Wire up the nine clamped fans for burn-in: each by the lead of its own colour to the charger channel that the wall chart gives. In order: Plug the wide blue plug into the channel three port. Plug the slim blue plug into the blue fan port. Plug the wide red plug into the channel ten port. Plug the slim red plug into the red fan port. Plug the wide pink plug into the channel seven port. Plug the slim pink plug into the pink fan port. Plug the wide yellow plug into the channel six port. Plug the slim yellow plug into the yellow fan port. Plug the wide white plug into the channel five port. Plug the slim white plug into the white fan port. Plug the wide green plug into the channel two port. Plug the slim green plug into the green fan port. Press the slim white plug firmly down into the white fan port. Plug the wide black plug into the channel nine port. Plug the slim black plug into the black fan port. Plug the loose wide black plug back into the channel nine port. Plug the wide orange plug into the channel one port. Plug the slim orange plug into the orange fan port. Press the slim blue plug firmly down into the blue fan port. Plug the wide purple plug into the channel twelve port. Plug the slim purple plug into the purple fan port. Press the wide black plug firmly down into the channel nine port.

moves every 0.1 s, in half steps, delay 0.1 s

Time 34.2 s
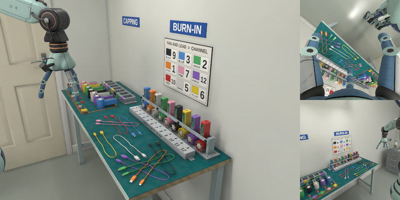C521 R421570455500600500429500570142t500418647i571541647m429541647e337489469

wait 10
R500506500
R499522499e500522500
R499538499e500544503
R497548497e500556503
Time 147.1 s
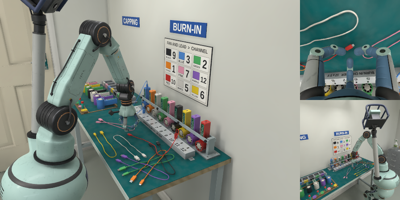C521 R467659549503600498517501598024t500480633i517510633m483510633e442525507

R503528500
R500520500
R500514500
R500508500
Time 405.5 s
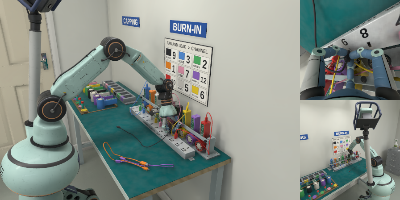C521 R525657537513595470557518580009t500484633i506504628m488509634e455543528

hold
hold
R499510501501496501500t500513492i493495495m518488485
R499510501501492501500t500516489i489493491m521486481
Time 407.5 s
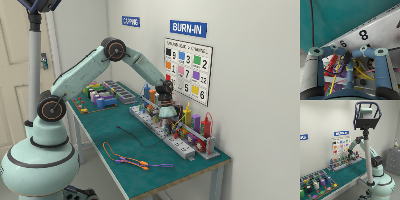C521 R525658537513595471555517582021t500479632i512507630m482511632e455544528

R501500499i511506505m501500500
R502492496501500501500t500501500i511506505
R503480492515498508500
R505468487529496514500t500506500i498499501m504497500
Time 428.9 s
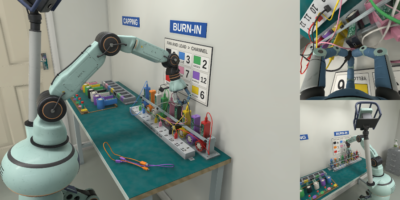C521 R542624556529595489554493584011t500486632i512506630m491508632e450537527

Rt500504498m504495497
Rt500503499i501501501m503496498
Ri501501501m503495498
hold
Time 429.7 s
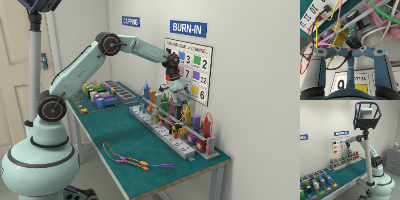C521 R542624556529595489554493584011t500486633i512507631m491508633e450537527

hold
Rm504495497
R501498499t500504498i498499499m505494496
R501492499
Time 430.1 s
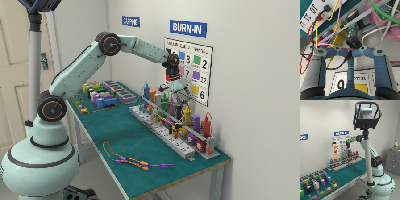C521 R542624556529595489554493584011t500486633i512507631m491508633e450537527

R501486499i500499500m504495497
R500484500t500503498i501501500m503496497
R496486501t500504498i501500500m503495497
R489490502
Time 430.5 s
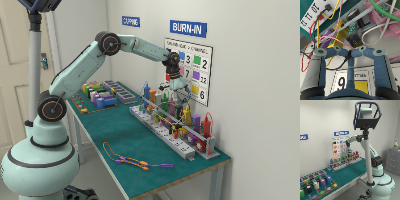C521 R542622556529595489554493584010t500486633i511506630m491508633e449537526

R486492502
hold
hold
hold
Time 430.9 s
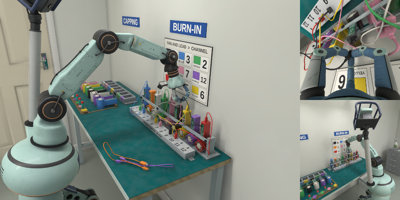C521 R540620556529595489554493584010t500486633i511506630m491508633e448535526

hold
R489502502
R479506503
R480510505
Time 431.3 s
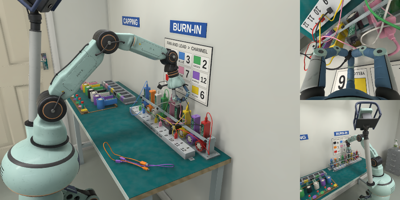C521 R539620556529595489554493584010t500486633i511506630m491508633e447534526

R486512505
R493510504
R499508501
hold
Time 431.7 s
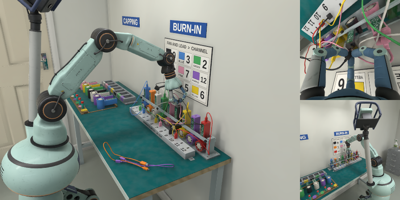C521 R536623557529595489554493584010t500486633i511506630m491508633e446533526

R500502500
hold
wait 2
R506504500
R510510499
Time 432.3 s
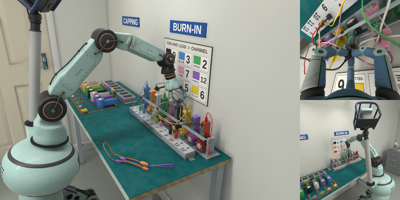C521 R536623557529595489554493584010t500486633i511506630m491508633e446533527

R510512499
R507510499
R503506497498500504500
R499504499495500510500m504495497
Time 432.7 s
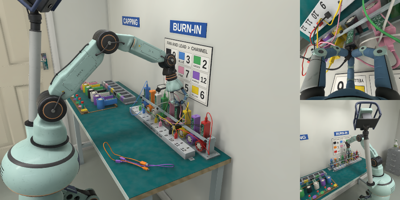C521 R538625557529595489554493584010t500486633i511506630m491508633e447535527

R499504501494500514500i499499500m505494496
R500504506492500518500t500505498m506494496
R500504506494500520500t500505497i498499499
R501502507495500518500i497499499m507493495
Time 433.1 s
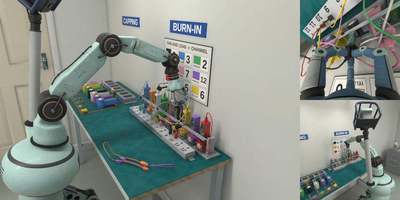C521 R538625557520597485554502584010t500487633i511506630m491508633e451540529

R498502507497498514500t500506497
R497502508501498510500
R497502508503500506500
R498502507503500503500
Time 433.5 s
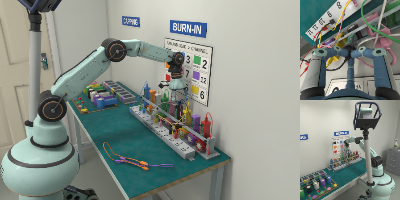C521 R537625559510598484553509584008t500487632i509506629m491508633e455545530

R497502503503500503500
hold
Rt500505497m506493495
Rt500504498i500500501m505494496
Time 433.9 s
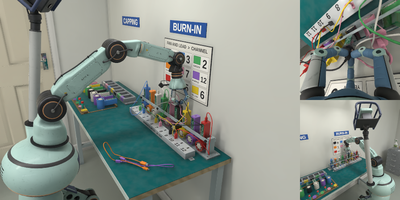C521 R537625559508599486553508584008t500487633i509506629m491508633e456546530

R500500500t500505497i499499500m507493495
R500494500t500506496i498498499m508492494
R501490499500500497500m507493494
R498488491502500487500t500505497i499500500m506493495
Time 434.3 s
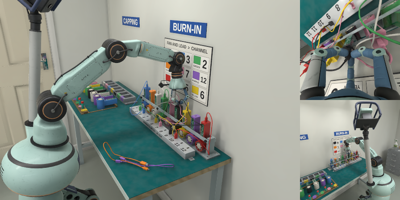C521 R537625559508599486553508584009t500487633i509506630m491508633e456546530

R492488483505500476500
R490490480505500471500i499500500
R488494481507500472500t500506496i499499499m507492494
R492500488505498482500t500507496i498499498m508492493
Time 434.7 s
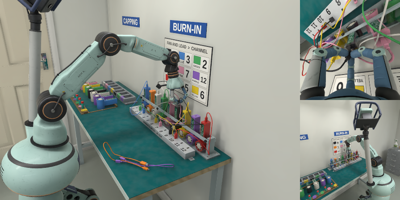C521 R536622556522597488554498584008t500487633i509505629m491509633e448536527

R499502496t500506496i499499499m507492494
Rt500505497i500500501m506493495
hold
hold
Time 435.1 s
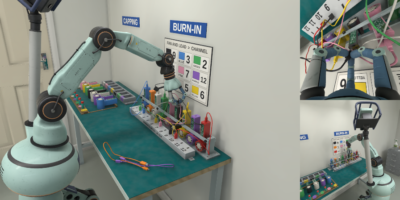C521 R536623555530595491552492585008t500487633i509505629m491509633e444531525

R503506494503500500500
R510510491506498503500
R517510492
R520506501
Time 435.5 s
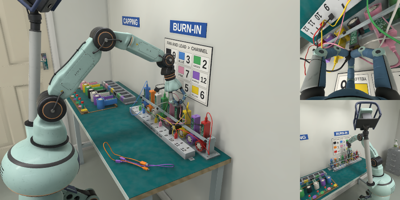C521 R536624554529595493552491585008t500487633i509505630m491509633e445532524

R522502507
R522500507
R522502504
R521502502
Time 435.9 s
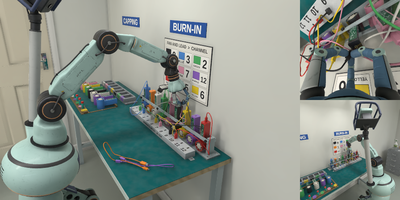C521 R541624555529596493552491585008t500487633i509505630m491509633e449535525

R517504501
R514506498
R510506499
R506506500
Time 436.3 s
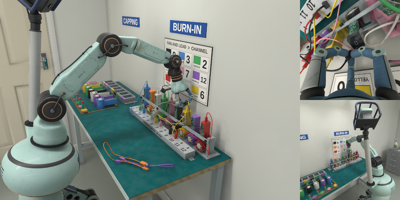C521 R545625555529596493552491585008t500487633i509505630m491509633e452538526

hold
R497498500
R492492497
R487484498
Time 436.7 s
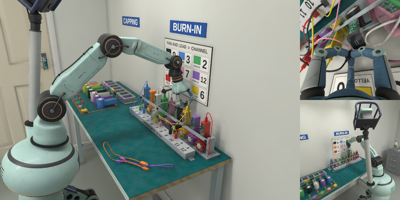C521 R545626555529596493552490585008t500487633i509505630m491509633e452539526

R482478501
R479476506
R478482509
R480488508
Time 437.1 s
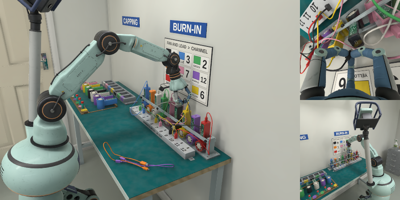C521 R542622555529595493552490585008t500487633i509505630m491509633e449535525

hold
R496498501
hold
hold
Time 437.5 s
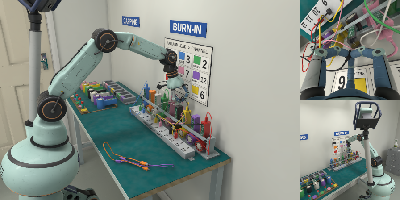C521 R539620556529596493552490585008t500487633i509505630m491509633e446533525

R491508502503500503500
R486514505506498503500
R487512504504498502500
R489510502
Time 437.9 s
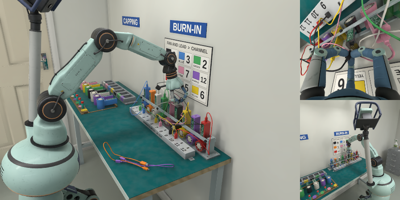C521 R537622557528596496551489585008t500487633i509505630m491509633e446533525

R494506503501500501500
R499502501
hold
hold
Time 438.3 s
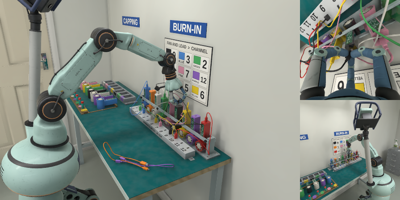C521 R536623557527596496551489585008t500487633i509505630m491509633e446532525

R506506500
R510510499
R510512499
R507508499
R501506499498500504500t500505498
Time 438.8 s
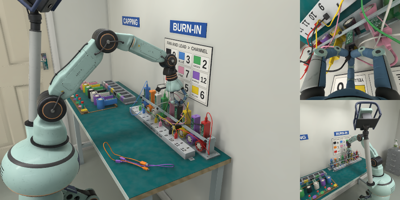C521 R537624557527596496551489585008t500487633i509505630m491509633e447534525

R499506499495500507500i499500500
R500506500492500512500t500506497i499499499m507492494
R500504506489500518500i498499499m508492493
R500504508489500518500
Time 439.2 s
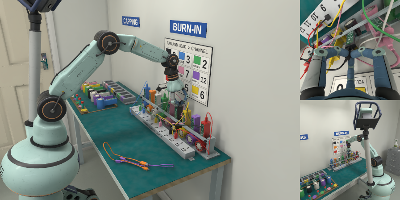C521 R538625557522597494552494585008t500487633i509506629m491509634e449536526

R500504508491500517500i499499500
R497502508494500511500m508492494
R497502508495500507500
R497504508
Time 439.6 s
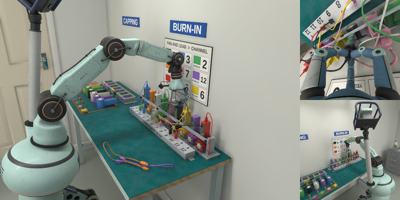C521 R537625558511599488552505585008t500487633i509505629m491509633e454543529

R497504508
hold
R499502501
hold
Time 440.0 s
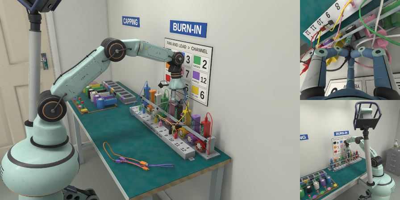C521 R537625559510599487552507585008t500487633i509505629m491509633e455544530

hold
R500496500t500507496i497498498
R499492499500500497500m509491493
R497492494503500486500t500506497i498499499m508492494
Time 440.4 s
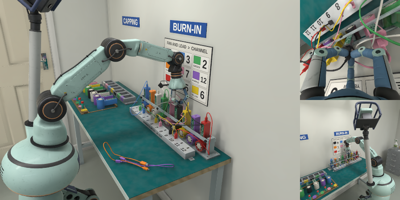C521 R537625559509599487552507585008t500488633i509505629m491509634e455544530

R496494490510500475500t500505497i499500500m506492495
R495496488510500472500m507492494
R496498490508502476500t500506496i499499499
R499500496505502487500i499500500
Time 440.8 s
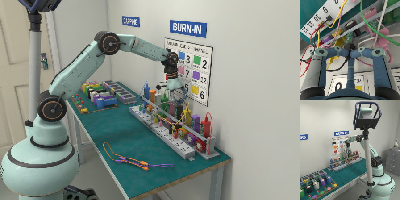C521 R536623558524597491552495585007t500487633i508505629m491509634e448535527

R501500499502500496500t500505497m506492494
hold
hold
R501504499504498504500
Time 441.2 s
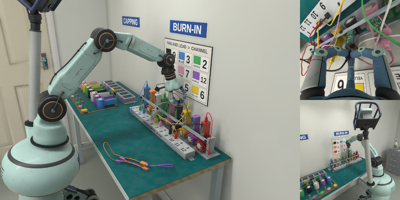C521 R537623557530595493552490585007t500487633i508505629m491509634e445533525

R507508499508496509500i500500501m506493495
R509508498
R506506500
R501506499498500504500
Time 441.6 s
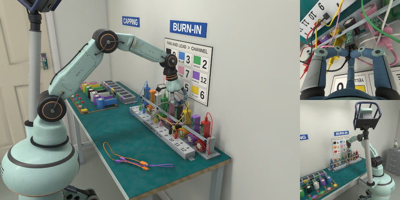C521 R538625557526596497551489585008t500487633i509505630m491509634e447534525

R499506499497500508500
R499506499i499499499m507492493
Rt500506497i498499499m508492493
Rm509492493
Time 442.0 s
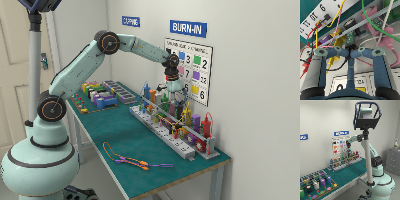C521 R538625557523597496551492586008t500488633i508505629m490509634e449535525

hold
R500504500497500500500
R500504503486502502500
R498504507474502505500
